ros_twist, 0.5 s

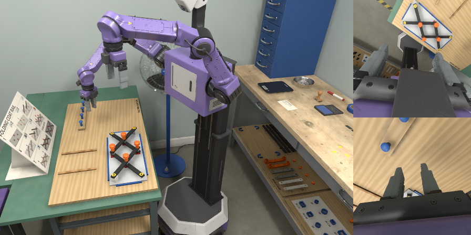R 465 -435 140, 1 1 -100, -91 -42 -1, 36. L 520 75 529, 0 0 -100, 0 -100 0, 94. Base. Camera 948 993 1001, -52 -66 -54, -79 61 2

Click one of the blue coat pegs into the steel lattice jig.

right_twist: {linear: {x: -0.036, y: -0.281, z: -0.009}, angular: {x: 0.01, y: 0.00, z: -0.33}}
right_gripper: {position: 0.036}
left_twist: {linear: {x: 0.000, y: 0.000, z: 0.000}, angular: {x: 0.00, y: 0.00, z: 0.00}}
left_gripper: {position: 0.094}
cmd_vel: {linear: {x: 0.000, y: 0.000}, angular: {z: 0.000}}
